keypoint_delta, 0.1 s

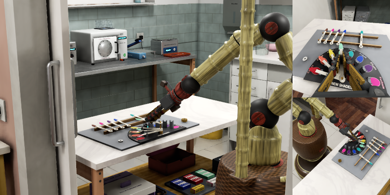R 11 571 1936, -62 65 43, 57 0 82, 10. Camera 648, 0 24 97, 100 1 0

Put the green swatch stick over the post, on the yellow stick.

R501515500502499504497500497
